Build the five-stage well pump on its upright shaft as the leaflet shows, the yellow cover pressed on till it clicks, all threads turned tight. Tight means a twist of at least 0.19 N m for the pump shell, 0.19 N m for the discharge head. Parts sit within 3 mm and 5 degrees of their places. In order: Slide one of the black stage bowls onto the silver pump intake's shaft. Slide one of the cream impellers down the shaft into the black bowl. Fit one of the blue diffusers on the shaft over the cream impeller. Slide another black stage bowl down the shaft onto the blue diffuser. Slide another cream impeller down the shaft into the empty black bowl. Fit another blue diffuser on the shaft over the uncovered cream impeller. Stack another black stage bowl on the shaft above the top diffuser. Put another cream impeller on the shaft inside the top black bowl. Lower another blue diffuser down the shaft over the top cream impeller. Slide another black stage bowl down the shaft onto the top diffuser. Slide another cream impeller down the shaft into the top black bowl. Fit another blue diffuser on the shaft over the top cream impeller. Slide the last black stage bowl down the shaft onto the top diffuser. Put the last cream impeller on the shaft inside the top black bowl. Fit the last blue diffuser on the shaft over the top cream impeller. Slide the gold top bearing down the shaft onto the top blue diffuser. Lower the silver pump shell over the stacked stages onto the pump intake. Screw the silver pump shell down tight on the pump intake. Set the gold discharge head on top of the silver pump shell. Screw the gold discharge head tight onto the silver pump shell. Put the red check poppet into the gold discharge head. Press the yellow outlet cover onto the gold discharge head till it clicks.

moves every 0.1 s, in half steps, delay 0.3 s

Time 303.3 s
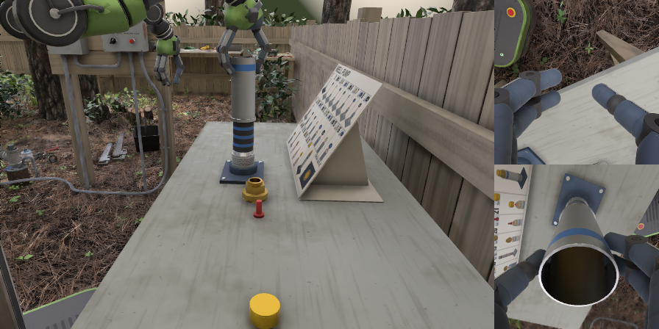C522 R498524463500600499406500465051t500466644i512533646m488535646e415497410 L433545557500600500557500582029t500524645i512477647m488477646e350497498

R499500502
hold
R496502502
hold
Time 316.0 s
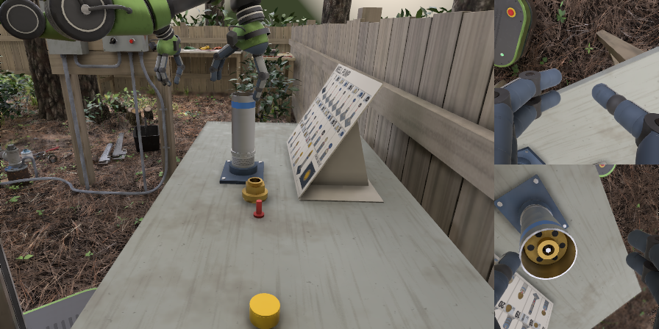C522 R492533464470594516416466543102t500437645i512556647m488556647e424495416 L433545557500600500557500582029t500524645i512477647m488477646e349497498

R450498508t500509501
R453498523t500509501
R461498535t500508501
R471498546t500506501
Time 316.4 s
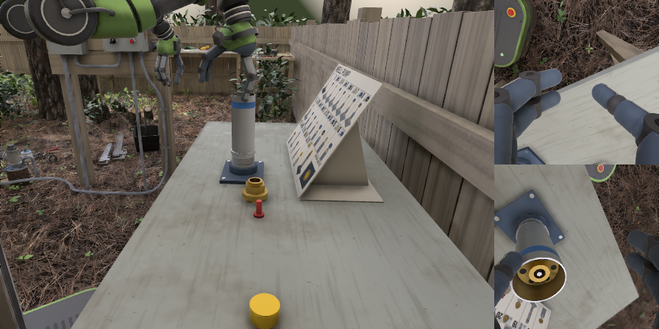C522 R484534460470594516417466543100t500439645i512556647m488556647e418496412 L433545557500600500557500582029t500524645i512477647m488477646e349497498

R483500550t500503501
R497498554
R508500550t500498500
R520498545t500496500
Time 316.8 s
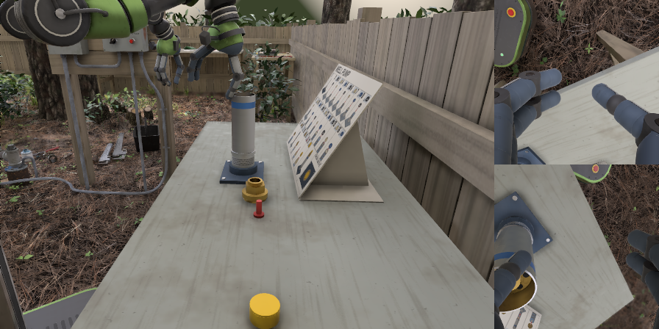C522 R478534466470594516417466544091t500448646i512556647m488556647e415497411 L433545557500600500557500582029t500524645i512477647m488477646e350497498

R529500537t500494499
R540498527t500493499
R546500516t500493499
R550500502t500492499
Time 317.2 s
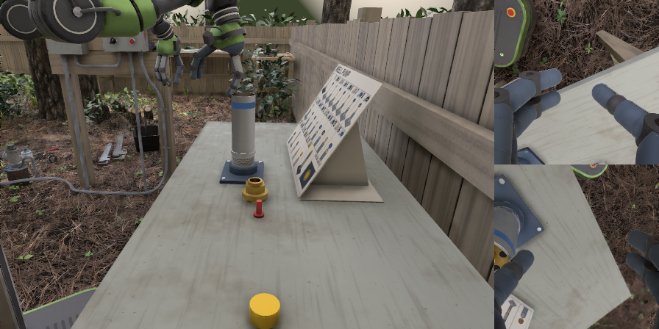C522 R479534475470594516417466543090t500449646i512556647m488556647e419496416 L433545558500600500557500582029t500524645i512477647m488477646e350497498

R550500489t500491499
R544500474t500490498
R536500462
R524500455
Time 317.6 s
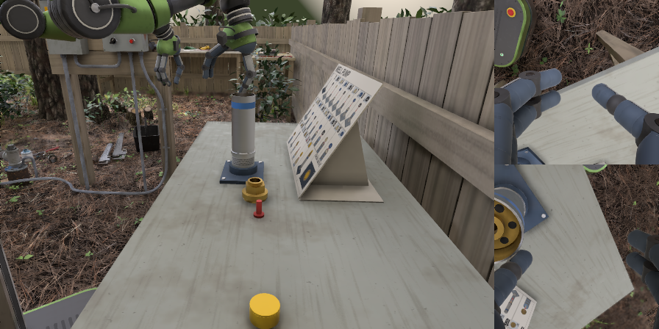C522 R487534478470594516416466543092t500447646i512556647m488556647e425494421 L433545558500600499557500582029t500524645i512477647m488477646e349497498

R513500449
R500498449
R492500452t500501501
R496498461t500503501
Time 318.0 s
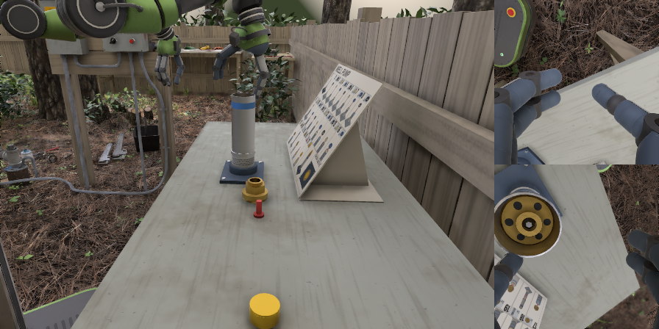C522 R494534472470594516416466543101t500438644i512556647m488556647e428493420 L433545558500600500557500582029t500524645i512477647m488477646e349497498

R504502473498500499500t500504501
R511508483494500488500t500505501
R511516493489500478500
R504514498489500481500
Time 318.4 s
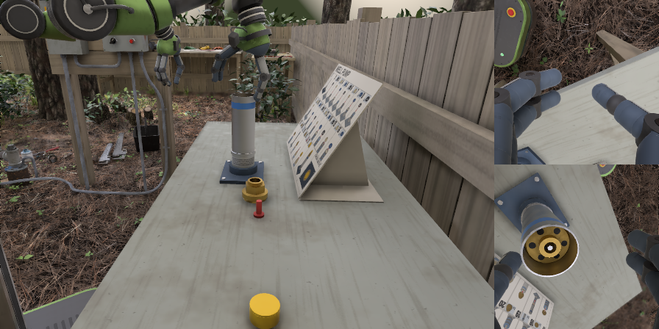C522 R493534464470594516416466543100t500439645i512556647m488556647e425494417 L433545557500600500557500582029t500524645i512477647m488477646e349497498

hold
R498502499498500496500
hold
hold
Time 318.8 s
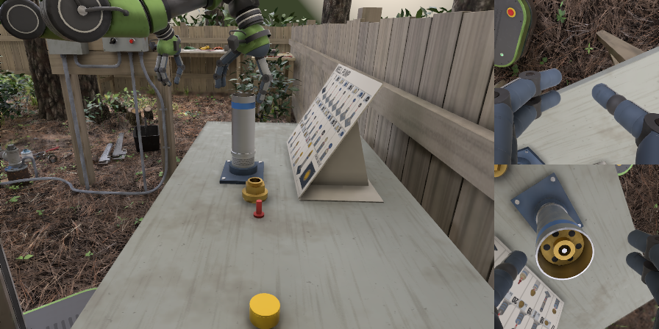C522 R495536463479597511414476544096t500442646i512556647m488556647e423495416 L433545557500600500557500582029t500524645i512477647m488477646e349497498

R503508500494500488500
R504518501488500477500
R504526501484500469500
R504526501484500469500
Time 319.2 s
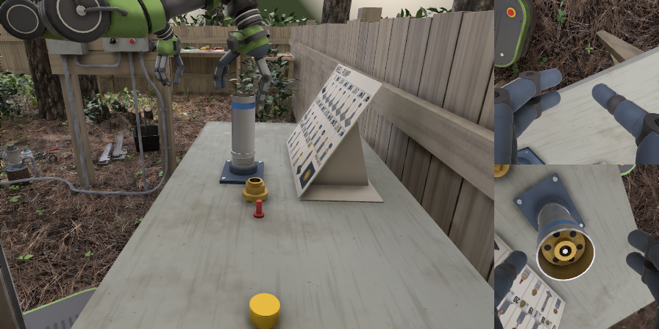C522 R495537463480597511413477544096t500442646i512556647m488556647e422495415 L433545557500600500557500582029t500524645i512477647m488477646e349497498

R503518500489500476500
hold
hold
hold
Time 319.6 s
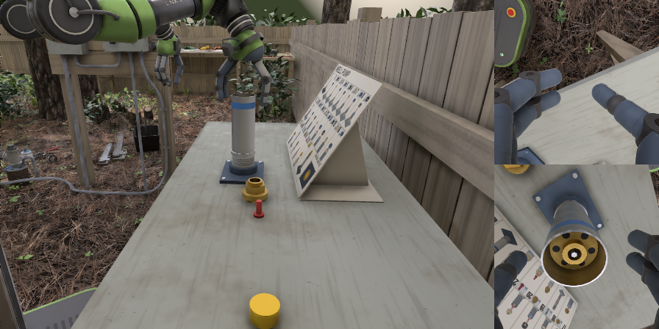C522 R497541463497600502411496546096t500442646i512556647m488556647e418496414 L433545557500600500557500582029t500524645i512477647m488477646e349497498

hold
R498500499500468500500t500504500i500496500m500496500
R498500499500438500500m500495500
R497500497500414500500t500504500i500496500m500495500
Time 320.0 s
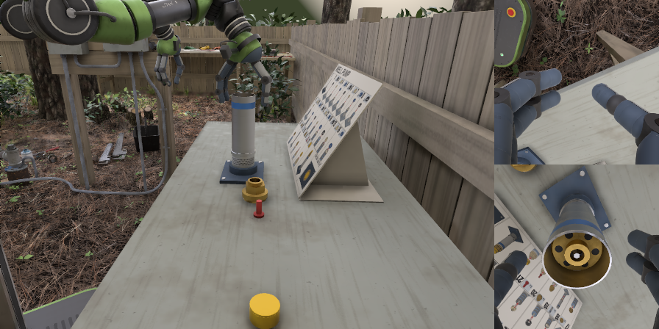C522 R497542463501600500411500546096t500442646i512556647m488556647e417496414 L433545557500600500557500582029t500524645i512477647m488477646e349497498

R498498499500408500500t500505500i500495500m500495500
R498498499500406500500m500495500
R500498497501412498500t500505500i500495500m500495500
R501498498501440498500t500505500i500495500m500495500
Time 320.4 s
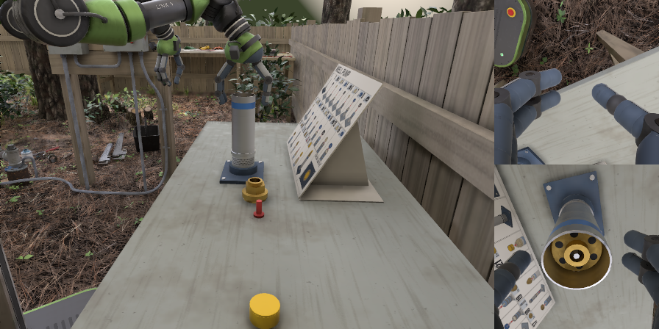C522 R497542463500600500401500511088t500447646i512552647m488551646e414497411 L433545557500600500557500582029t500524645i512477647m488477646e349497498

R500498497501474498500t500505500i500495500m500495500
R498498499500496500500t500505500i500495500m500495500
R498498499500506500500t500505500i500495500m500495500
R498498499500508500500t500505500i500495500m500495500
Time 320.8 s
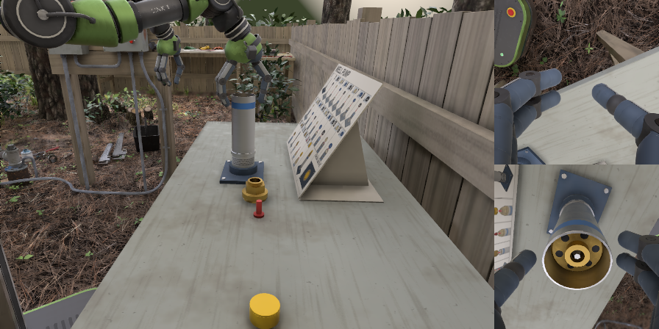C522 R497542463500600500406500465076t500453646i512546647m488545646e411497407 L433545557500600500557500582029t500524645i512477647m488477646e349497498

R498500499500508500500t500505500i500495500m500495500
R497500497500506500500t500505500i500495500m500495500
R498500499500506500500t500505500i500495500m500495500
R498498499500506500500t500505500i500495500m500495500
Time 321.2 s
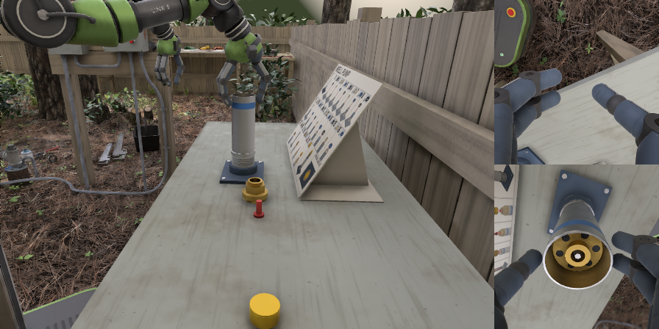C522 R498542463500600500405500468065t500458646i512540647m488540646e411497407 L433545557500600500557500582029t500524645i512477647m488477646e349497498

R497498500500508500500t500505500i500495500m500495500
R498498499500508500500t500501500i500499500m500499500
R498498499500514500500t500508498i500494499m500494499
R498498499500542500500t500516496i500489498m500489498
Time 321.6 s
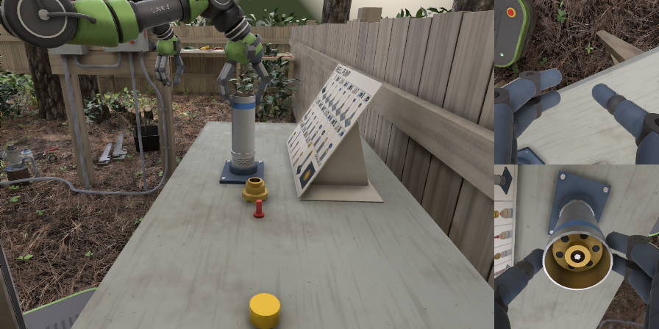C522 R498542463500600500404500471055t500464646i512535647m488535647e411497407 L433545557500600500557500582029t500524645i512477647m488477646e349497498

R497500500500578500500t500521495i500484497m500484497
R497498500500602500500
R497498500500614497500t500521495i500484497m500484497
R497498500498616499500
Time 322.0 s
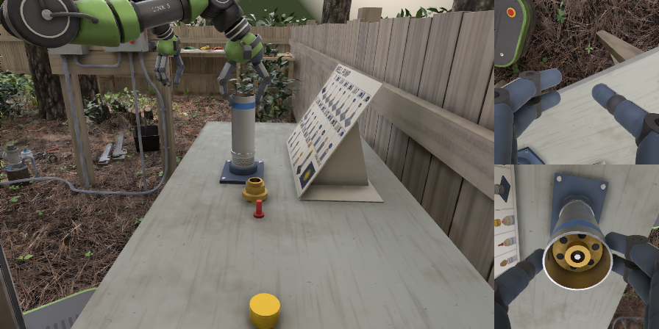C522 R498542463500600500401500487052t500465645i512534647m488534646e412497408 L433545557500600500557500582029t500524645i512477647m488477646e349497498

R497498500498618499500
R497498500500618500500
R497498500498612499500
R495498496497580500500
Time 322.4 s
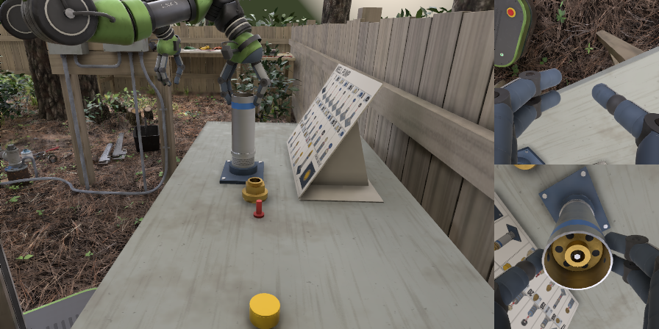C522 R498542463500600500409500543052t500465645i512534647m488534646e417496413 L433545557500600500557500582029t500524645i512477647m488477646e349497498

R497496497497544500500
hold
hold
hold
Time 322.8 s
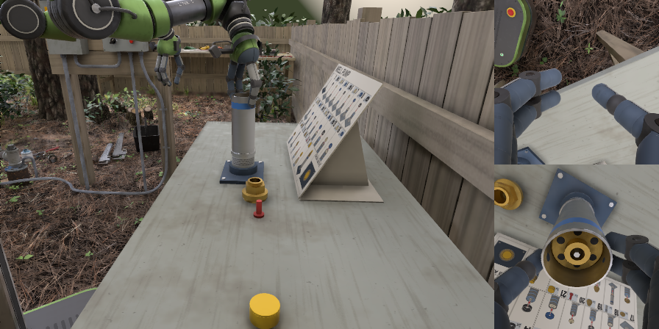C522 R498542463501600500452500587051t500465645i512534647m488533646e424494421 L433545557500600500557500582029t500524645i512477647m488477646e349497498

Rt500516497i500487498m500490498
R493496499t500505499i500496499m500496499
R493494499t500499500i500501500m500501500
R494490498502502501500t500498500i500502500m500502500
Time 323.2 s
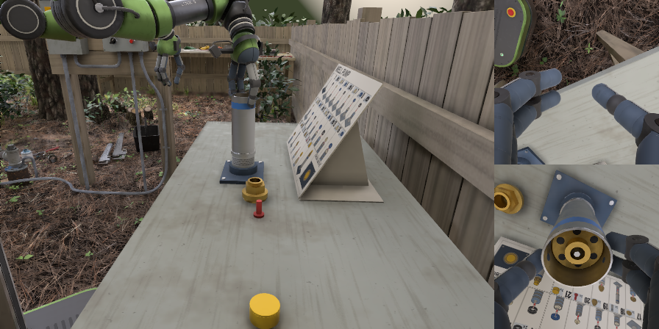C522 R498542463501600500457501590051t500465645i512534647m488533646e425494421 L433545557500600500557500582029t500524645i512477647m488477646e349497498

R494468498502498501500t500497500i500503500m500503500
R494448498503492500500t500497500i500504500m500504500
R488440498504478498500t500489500i500511500m500513500
R482446493504466498500t500486500i500514500m500516500
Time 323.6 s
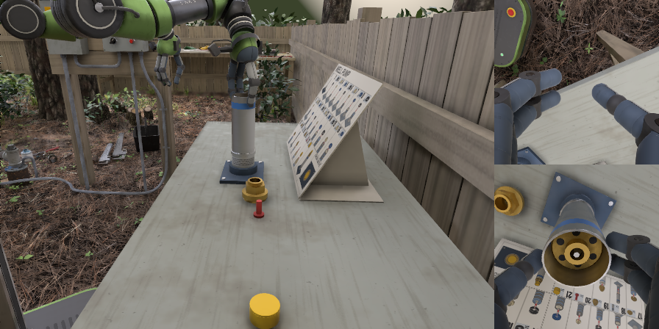C522 R497541463500600500458500591056t500462645i512536647m488535647e426494422 L433545557500600500557500582029t500524645i512477647m488477646e349497498

R478462490504458498500m500512500
R475476483503456500500
R473500470503456500500
R474524456502458501500
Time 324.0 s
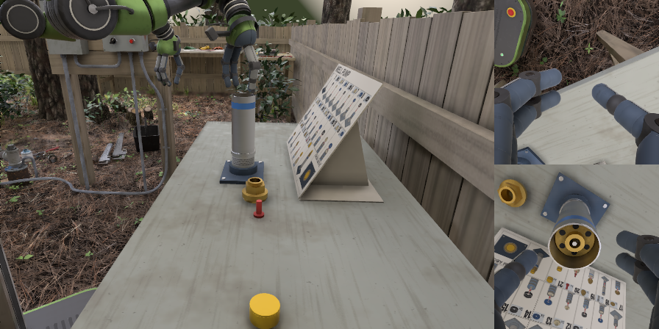C522 R496531463501600502445499584080t500451645i512548647m488548647e424494420 L433545557500600500557500582029t500524645i512477647m488477646e349497498

R482556436499464502500
R494578425497470500500
R508592417496476499500
R520594415496478499500
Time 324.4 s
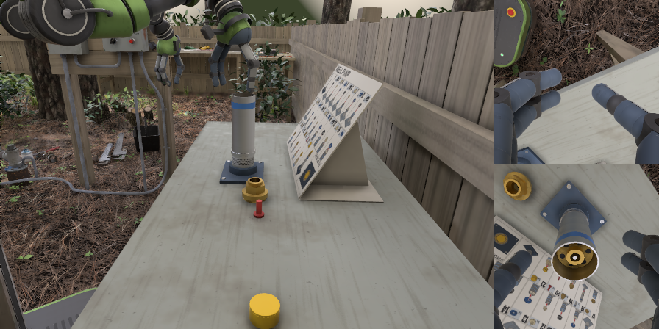C522 R491532457500600503425498567087t500447645i512551647m488551647e416496413 L433545557500600500557500582029t500524645i512477647m488477646e349497498

R531594417496478499500
R540592419497474497500
R547590422497468497500
R548588428500466497500
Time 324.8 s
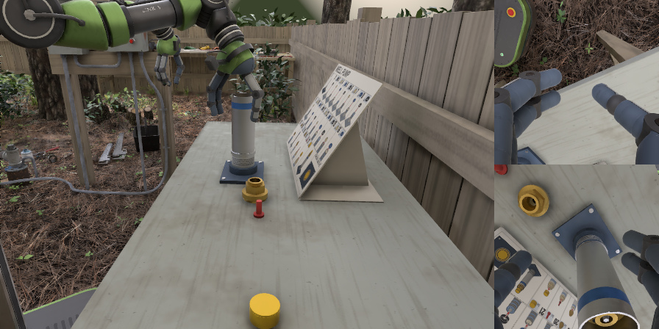C522 R493548443499600501416499554087t500447645i512551647m488551647e408497405 L433545557500600500557500582029t500524645i512477647m488477646e349497498

R540582445500470497500
R530572463503476497500
R515546481
R506522492
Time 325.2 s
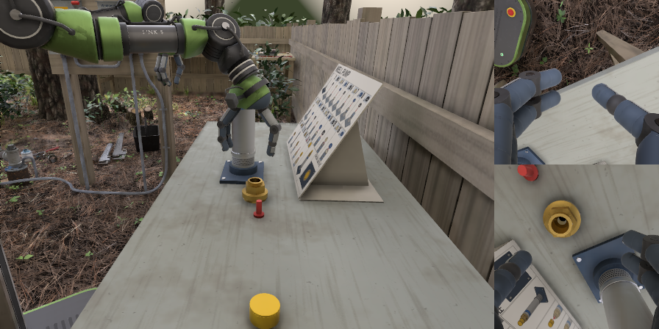C522 R501564430499600500407499538087t500447645i512551647m488551647e406497404 L433545557500600500557500582029t500524645i512477647m488477646e350497498

hold
hold
hold
R497520500t500506500i500496500m500495500
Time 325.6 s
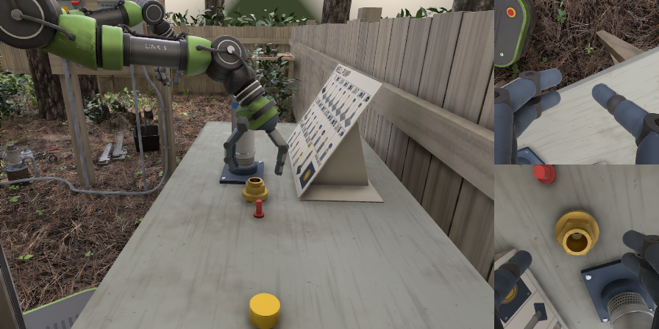C522 R504572427500600501405500530087t500447645i512551647m488551647e408497404 L433545557500600500557500582029t500524645i512477647m488477646e349497498

R499544502
R500558500i500496500m500495500
R500554500t500505500i500496500m500495500
R498546499498500499500t500505500i500496500m500495500
R497538500t500505500i500496500m500495500
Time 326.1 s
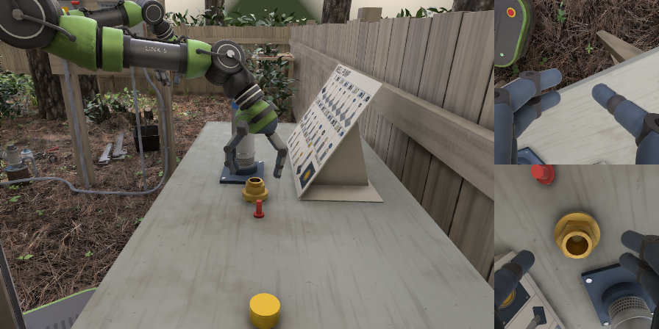C522 R504576427500600500405500530080t500451645i512549647m488548647e408497405 L433545557500600500557500582029t500524645i512477647m488477646e349497498

R498528499t500505500i500496500m500495500
R498520499500500500500t500505500i500495500m500495500
R498510499t500505500i500495500m500495500
Rt500505500i500495500m500495500
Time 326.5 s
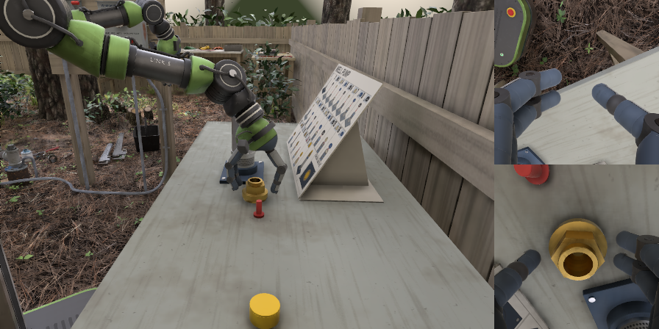C522 R505585427500600500405500530070t500457645i512544647m488543647e411497406 L433545557500600500557500582029t500524645i512477647m488477646e349497498

Rt500505500i500495500m500495500
Rt500505500i500495500m500495500
Rt500500501i500495500m500495500
Rt500499500i500499500m500500499
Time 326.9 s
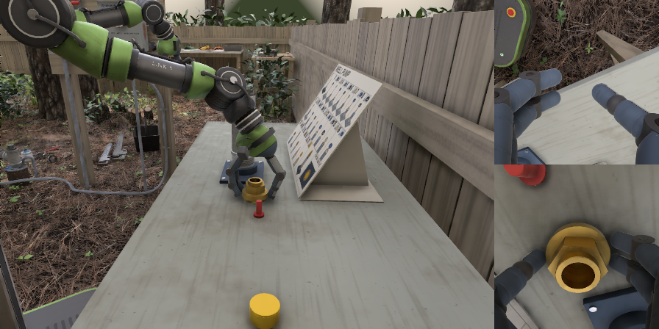C522 R505587427500600500405500530058t500463645i512539647m488537647e413497406 L433545557500600500557500582029t500524645i512477647m488477646e349497498

Rt500507499i500496499m500495499
R498496499t500514496i500491498m500491498
R498484499t500519496i500487498m500487498
R497468500t500517496i500488498
R499444504500498500500t500517496i500486497m500486497
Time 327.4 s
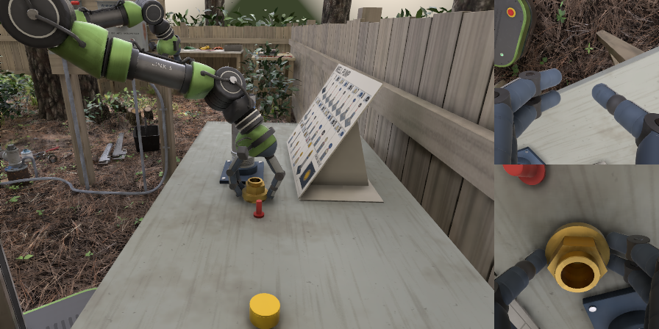C522 R505587427500600500405500530053t500465646i512535647m488534646e413497406 L433545557500600500557500582029t500524645i512477647m488477646e349497498

R498426509500496500500t500516496
R496402517500492500500
R494386523500486500500
R491376527500482500500
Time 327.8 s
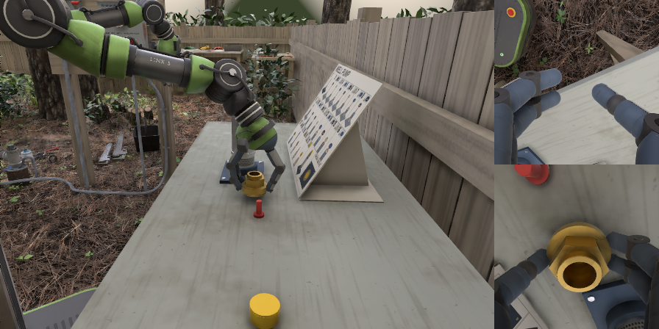C522 R505582427500600500404500529051t500467645i512535647m488534646e411497405 L433545557500600500557500582029t500524645i512477647m488477646e349497498

R493374528500480500500
R493374525500480500500
R493374525500480500500
R493374528500480500500
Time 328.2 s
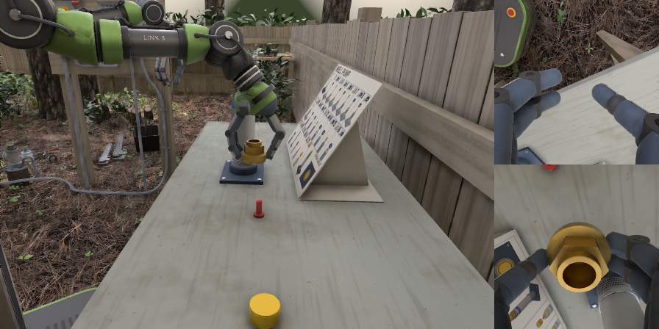C522 R504563431501600500402501522051t500467645i512535647m488534646e406497404 L433545557500600500557500582029t500524645i512477647m488477646e349497498

R491376534500480500500
R489386548500478500500
R484402567499476502500
R481430590499474502500
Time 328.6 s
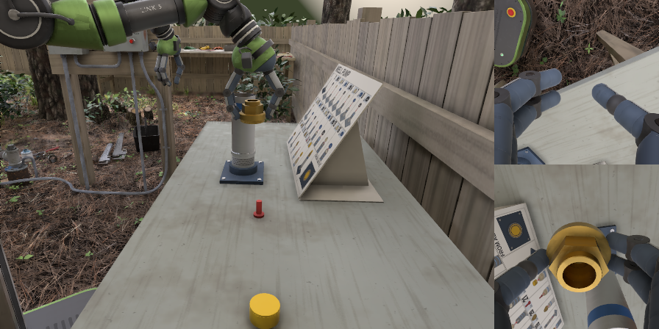C522 R503541436501600499400501509051t500467645i512535647m488534646e406497404 L433545557500600500557500582029t500524645i512477647m488477646e349497498

R477458608500476500500
R476488612500478500500
R477508605500480500500
R482520586500484500500
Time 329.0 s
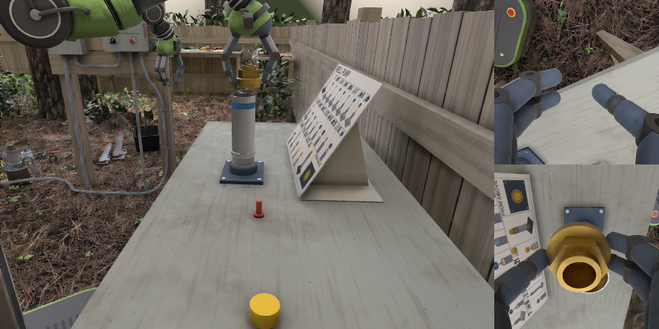C522 R500526448501600499400501495051t500467645i512535647m488534646e411497406 L433545557500600500557500582029t500524645i512477647m488477646e349497498

R485524563502488501500
R491516534
R494508513
hold
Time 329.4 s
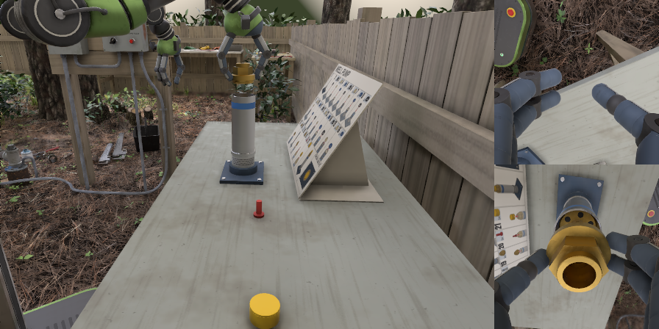C522 R497528466501600498401501483051t500467645i512535647m488534646e415497411 L433545557500600500557500582029t500524645i512477647m488477646e349497498

R498496499501500498500
hold
hold
R503502484502500501500
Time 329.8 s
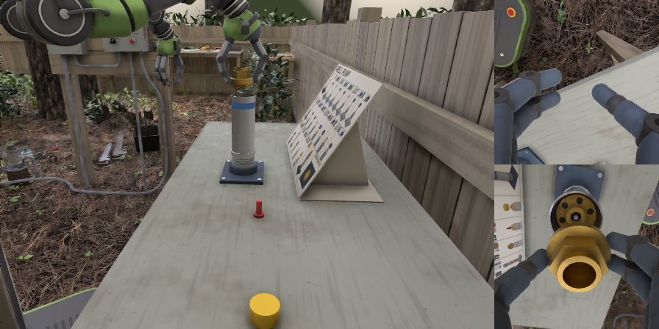C522 R496530469501600499402500481051t500467645i512535647m488534646e415497412 L433545557500600500557500582029t500524645i512477647m488477646e349497498

R504506470
R506510464
R504510470502500501500
R501510480
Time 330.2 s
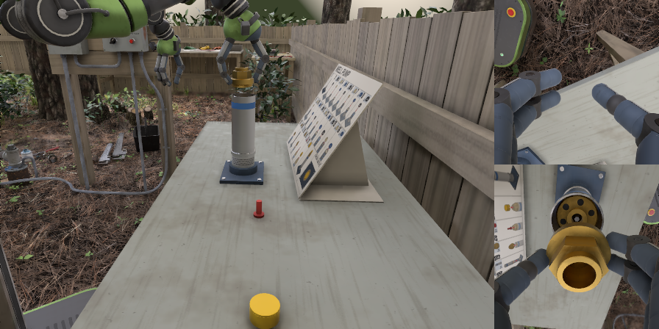C522 R497530469501600499402501481051t500467645i512535647m488534646e415497412 L433545557500600500557500582029t500524645i512477647m488477646e349497498

R499510489
R498508496
R498506499
R497504500
